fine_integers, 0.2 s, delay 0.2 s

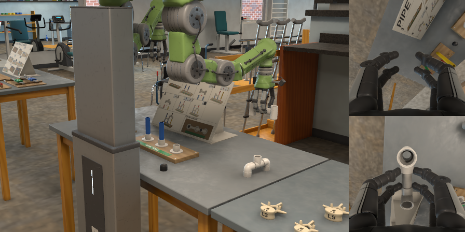R 565 -176 1025, 1 -1 -100, -98 -19 -1, 20, tips 18 -17 146, 18 19 146, -18 18 146, -18 -18 146. L 509 458 1185, 0 0 -100, -88 -47 0, 32, tips 18 24 146, 18 -24 147, -18 -25 147, -18 24 146. Base. Camera -876 -1238 1467, 64 72 -26, 75 -66 0
56504,-17601,102547,24269,-19932,177,1984,1839,-1725,14566,1842,1858,14589,-1842,1778,14569,-1842,-1804,14587,50888,45822,118494,26890,-16186,0,3249,1824,2423,14621,1842,-2425,14685,-1842,-2457,14657,-1842,2440,14646,0,0,0

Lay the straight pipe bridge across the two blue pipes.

55557,-12226,108600,23640,-20689,22,524,1842,546,13504,1842,-1431,12891,-1842,-1502,12841,-1842,1489,12853,50862,45838,118500,26899,-16192,25,3227,1823,2409,14618,1842,-2415,14690,-1842,-2387,14649,-1842,2407,14638,15,-2,-1
